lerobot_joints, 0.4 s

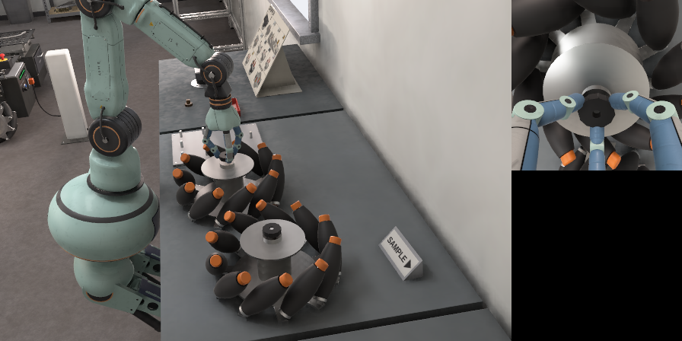R joints 17 -12 131 4 50 1, 270 -83 146, 0 -1 -100, 94 -34 0, 34, tips 0 -25 145, 21 12 145, -22 13 145. Torso joints 169. Base. Camera 290 -1462 895, 4 86 -51, 99 -8 -7
{"j1.pos": 16.9, "j2.pos": -12.0, "j3.pos": 131.3, "j4.pos": 3.6, "j5.pos": 50.1, "j6.pos": 1.0, "grip.pos": 24, "thumb_x.pos": 0.0, "thumb_y.pos": -24.6, "thumb_z.pos": 145.2, "index_x.pos": 21.2, "index_y.pos": 12.4, "index_z.pos": 145.4, "middle_x.pos": -22.1, "middle_y.pos": 13.3, "middle_z.pos": 145.2, "t1.pos": 169.5, "forward.pos": 0.0, "left.pos": 0.0, "turn_left.pos": 0.0}

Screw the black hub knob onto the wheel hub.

{"j1.pos": 16.8, "j2.pos": -11.6, "j3.pos": 131.2, "j4.pos": 3.5, "j5.pos": 50.0, "j6.pos": 51.0, "grip.pos": 13, "thumb_x.pos": 0.0, "thumb_y.pos": -11.5, "thumb_z.pos": 139.8, "index_x.pos": 3.2, "index_y.pos": 5.0, "index_z.pos": 137.3, "middle_x.pos": -4.1, "middle_y.pos": 2.2, "middle_z.pos": 136.2, "t1.pos": 169.4, "forward.pos": 0.0, "left.pos": -0.1, "turn_left.pos": 0.0}
